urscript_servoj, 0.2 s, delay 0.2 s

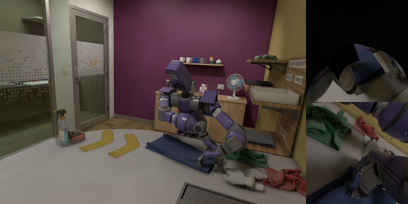R joints 117 -18 -94 64 84 -50 -2, 439 311 16, 0 -2 -100, 10 99 -2, 56, tips 14 11 124, 21 82 125, 4 83 125, -13 81 122. L joints 89 49 -39 68 102 -97 -84, 543 298 17, 0 -7 -100, 10 99 -7, 52, tips 15 -14 124, 21 -81 126, 4 -82 125, -13 -81 122. Torso joints 268. Base. Camera 1563 445 617, -87 -45 -22, -47 88 4
servoj([2.0472, -0.3072, -1.6341, 1.1225, 1.4687, -0.8703, -0.0361]) # right
rq_move(106) # right
set_thumb([0.014, 0.011, 0.124]) # right
set_index([0.021, 0.082, 0.125]) # right
set_middle([0.004, 0.083, 0.125]) # right
set_ring([-0.013, 0.081, 0.122]) # right
servoj([1.5590, 0.8569, -0.6860, 1.1794, 1.7742, -1.6926, -1.4732]) # left
rq_move(116) # left
set_thumb([0.015, -0.014, 0.124]) # left
set_index([0.021, -0.081, 0.126]) # left
set_middle([0.004, -0.082, 0.125]) # left
set_ring([-0.013, -0.081, 0.122]) # left
set_torso([0.268])
set_base([0.000, 0.000, 0.0000])

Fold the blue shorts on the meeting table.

servoj([2.0426, -0.2904, -1.6378, 1.1428, 1.4617, -0.8640, -0.0301]) # right
rq_move(158) # right
set_thumb([0.016, 0.030, 0.122]) # right
set_index([0.021, 0.070, 0.124]) # right
set_middle([0.004, 0.075, 0.124]) # right
set_ring([-0.013, 0.074, 0.122]) # right
servoj([1.5525, 0.8534, -0.6864, 1.1868, 1.7744, -1.6861, -1.4670]) # left
rq_move(150) # left
set_thumb([0.015, -0.018, 0.124]) # left
set_index([0.021, -0.075, 0.126]) # left
set_middle([0.004, -0.076, 0.125]) # left
set_ring([-0.013, -0.075, 0.121]) # left
set_base([0.000, 0.000, 0.0001])
